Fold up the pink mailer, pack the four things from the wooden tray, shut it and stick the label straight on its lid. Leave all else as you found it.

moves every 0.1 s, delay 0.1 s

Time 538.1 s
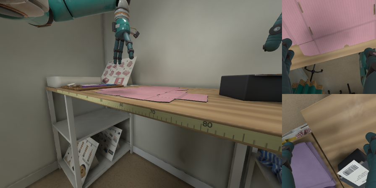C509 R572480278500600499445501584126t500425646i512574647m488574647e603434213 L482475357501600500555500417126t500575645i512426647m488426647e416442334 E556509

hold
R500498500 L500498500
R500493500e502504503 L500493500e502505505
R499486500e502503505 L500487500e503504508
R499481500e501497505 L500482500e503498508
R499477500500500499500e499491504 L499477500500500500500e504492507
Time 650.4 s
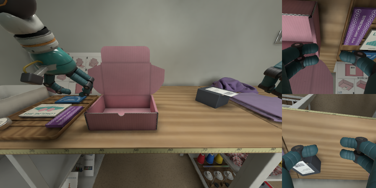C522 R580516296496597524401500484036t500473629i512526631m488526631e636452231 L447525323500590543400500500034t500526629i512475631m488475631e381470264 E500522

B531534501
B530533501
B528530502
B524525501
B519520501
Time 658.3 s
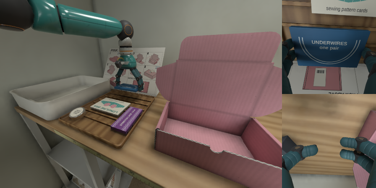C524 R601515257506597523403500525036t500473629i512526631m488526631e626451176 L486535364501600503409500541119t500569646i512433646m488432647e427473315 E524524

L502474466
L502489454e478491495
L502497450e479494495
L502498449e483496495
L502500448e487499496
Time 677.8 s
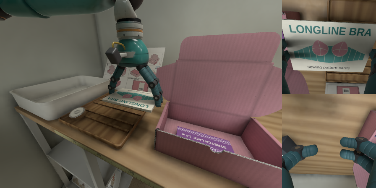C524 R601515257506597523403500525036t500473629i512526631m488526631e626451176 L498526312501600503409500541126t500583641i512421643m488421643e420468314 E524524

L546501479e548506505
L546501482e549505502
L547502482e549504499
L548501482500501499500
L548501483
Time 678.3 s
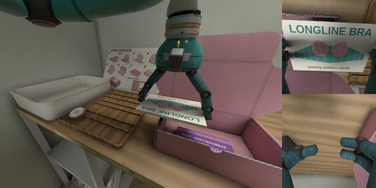C524 R601515257506597523403500525036t500473629i512526631m488526631e626451176 L523527301501600503409500541126t500583641i512421643m488421643e446471315 E524524

L547502483
L543501484
L527500489
L509500496
hold
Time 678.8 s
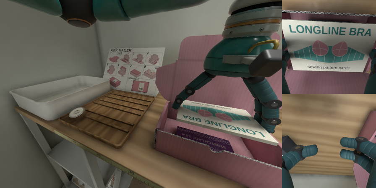C524 R601515258506597523403500525036t500473629i512526631m488526631e626452176 L543528293501600503409500542126t500583641i512421643m488421643e469472310 E524524

hold
hold
hold
L500516501
L500533503
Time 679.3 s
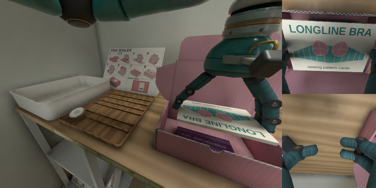C524 R601515257506597523403500525036t500473629i512526631m488526631e626451176 L543528294502600503409501542126t500583641i512421643m488421643e469473310 E524524

L500541502
L501537501
L500526499
L500514499
L500506500
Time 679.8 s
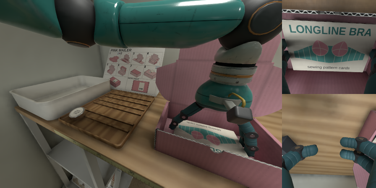C524 R601515257506597523403500525036t500473629i512526631m488526631e626451176 L543546294502600503409500542126t500583641i512421643m488421643e469482309 E524524

hold
L500500500
hold
Lt500491504i500507503m500508503
L500499500t500497501i500502501m500503501
L500498500t500501500i500499500m500499500
Lt500502499i500498499m500498499
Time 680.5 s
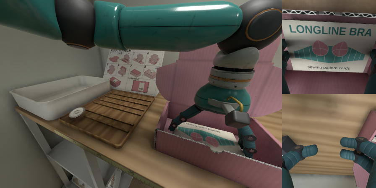C524 R601515257506597523403500525036t500473629i512526631m488526631e626451176 L543547294502600503409500542126t500584640i512420643m488420643e469483308 E524524

Lt500502498i500497498m500497498
L500499500t500504497i500496497m500496497
L500498500t500506495i500494495m500493495
L500494500t500504497i500494496
L500487500m500496497e501489502
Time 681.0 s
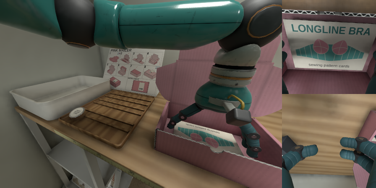C524 R601515257506597523403500525036t500473629i512526631m488526631e626451176 L543545294502600503409501542126t500590636i512414638m488414638e469483309 E524524

L499474499m500498499
L499463498
L499458498500500501500m500499500
L499461498
L499476498
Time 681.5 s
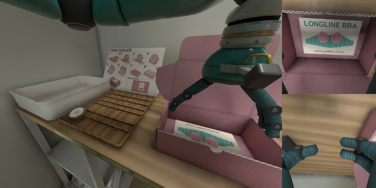C524 R601515257506597523403500525036t500473629i512526631m488526631e626452176 L543527293502600503409500542126t500590636i512412638m488411637e469472310 E524524

L500492499
hold
hold
L484501505500495500500t500495504i500504503m500505504
L467503510500490500500t500488508i500511507m500513508
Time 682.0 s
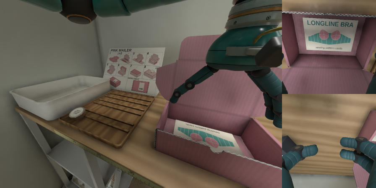C524 R601515257506597523403500525036t500473629i512526631m488526631e626452176 L542525293501600503409500541126t500590636i512412638m488411637e469471310 E524524

L460504512500489500500t500487508i500512507m500513508
L461503512500489500500t500487506i500512506m500513506
L462502512500488500500t500490503i500510504m500512503
L462503511499488500500t500493501i500509502m500511501e461498505
L462504511499489501500i500514501m500513500
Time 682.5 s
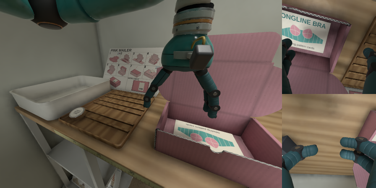C524 R601515257506597523403500525036t500473629i512526631m488526631e626451176 L519526300501600504402501518123t500571645i512429646m488432647e445472316 E524524

L461503512500489501500t500497500i500512500m500512500
L461503511500488500500t500493500i500511500m500512500
L461503511500488500500t500490500i500511500m500512500
L462503511500489501500t500490500i500512500m500512500
L462503512500489501500t500491500i500512500m500505500
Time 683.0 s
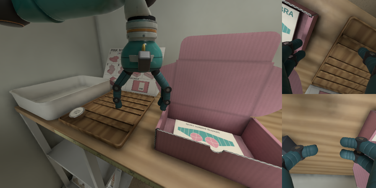C524 R601515257506597523403500525036t500473629i512526631m488526631e626451176 L500528306501600504400501499096t500562646i512447647m488449647e428471315 E524524

L462503512500489500500t500491500i500505500m500505500
L462503512500488500500t500491500i500505500m500504500
L462503511499488500500t500491500
L462503511499489501500t500501500i500502500
L462503512500489501500t500497500i500506500m500506500
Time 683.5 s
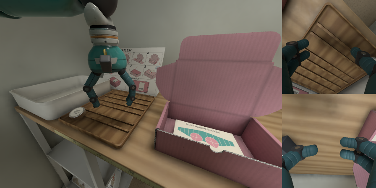C524 R601515257506597523403500525036t500473629i512526631m488526631e626451176 L477530313499600503403500475075t500549646i512457647m488457647e403468307 E524524

L462503512500489500500t500496500i500501500m500501500
L461503511500489500500m500499500
L461503511500488500500t500497500i500501500m500501500e472484478
L462503512500488500500i500498500m500498500e474483478
L462503512500489501500m500499500e478485479
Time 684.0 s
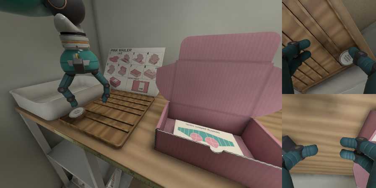C524 R601515258506597524403500525036t500473629i512526631m488526631e626451176 L456531320499600503411501455069t500545646i512459647m488459647e386461296 E524524

L462504511500489501500
L464502511501489500500
L477502506500493500500
hold
L500500501
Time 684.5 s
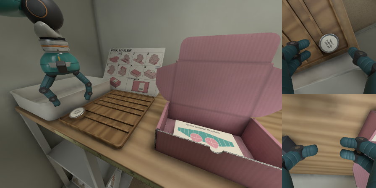C524 R601515257506597523403500525036t500473629i512526631m488526631e626452176 L442533324498600503418500442070t500545646i512457647m488458647e379456288 E524524

hold
L500502501i500501500
L496514504502504497500t500499500
L493527507504507494500
L493533506504506495500
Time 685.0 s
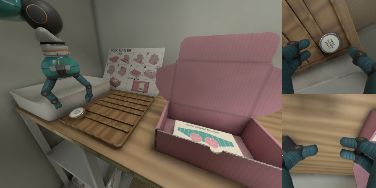C524 R601515257506597523403500525036t500473629i512526631m488526631e626452176 L441537325501600505416503446070t500544646i512457647m488458647e378456288 E524524

L496532504502504497500
L498524502501502498500
L500514500
hold
hold
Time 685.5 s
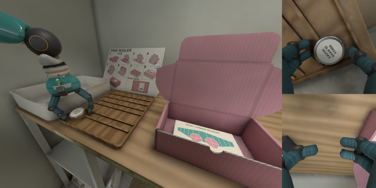C524 R601515257506597523403500525036t500473629i512526631m488526631e626452176 L439550327506600507414509450069t500544646i512458647m488458647e377461287 E524524

L500500500
hold
Lt500496500i500504500m500504500
Lt500488500i500512500m500512500
Li500512500m500512500
Lt500488500i500512500m500512500
Lt500494500i500508500m500504500
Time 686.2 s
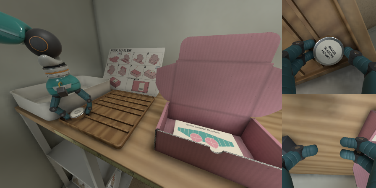C524 R601515257506597523403500525036t500473629i512526631m488526631e626452176 L439550327506600507414509450049t500534646i512468647m488468647e377461287 E524524

Lt500494498i500502499m500503499
L500501500t500489497i500506498m500507498
Lt500485496i500509498m500510498
Lt500487497i500510498
L500499500t500486497i500511498m500512498
L500498501
L500495501
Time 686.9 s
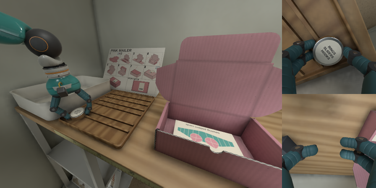C524 R601515257506597523403500525036t500473629i512526631m488526631e626452176 L439550327506600507414509450048t500533645i512468647m488467647e378461287 E524524

L500492500
L500485500
L500478500
L500472500
L500472500
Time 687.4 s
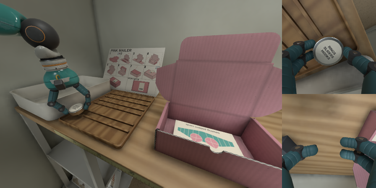C524 R601515257506597523403500525036t500473629i512526631m488526631e626452176 L439542327506600508414509450048t500533645i512468647m488468647e376456285 E524524

L500482500
L500494500
hold
hold
L510484497500502501500
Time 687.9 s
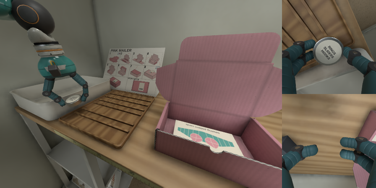C524 R601515257506597523403500525036t500473629i512526631m488526631e626452176 L439535327506600507414509450048t500533645i512468647m488468647e376454284 E524524

L521470494500505501500
L535476489500509501500
L545491486500512501500e522513527
L550499485500513501500
L551499485500514501500
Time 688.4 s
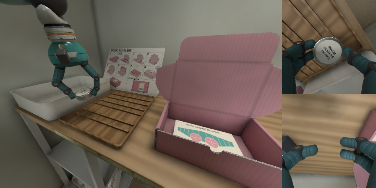C524 R601515257506597523403500525036t500473629i512526631m488526631e626452176 L459526321505600507406507466048t500533645i512468647m488468647e385458294 E524524

L550500484499514501500
L550500484499513501500
L550500484500513501500
L550500485500513501500
L550500484500513501500
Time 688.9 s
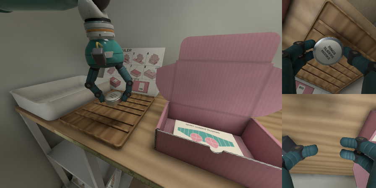C524 R601515257506597523403500525036t500473629i512526631m488526631e626452176 L483526313504600505401505488048t500533645i512468647m488468647e403467307 E524524

L550500484500514501500
L550500484500514501500e554505513
L550500484500513501500e554502509
L550500484500513500500
L551500484500514500500
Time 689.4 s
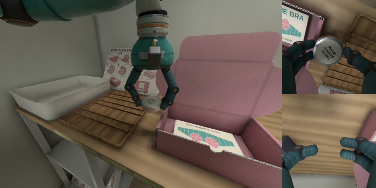C524 R601515257506597523403500525036t500473629i512526631m488526631e626451176 L513526303503600504401502516048t500533645i512468647m488468647e438471316 E524524

L550500484500513501500
L550500485500513501500
L550500485500514500500
L547500485501513500500
L529500490501507500500
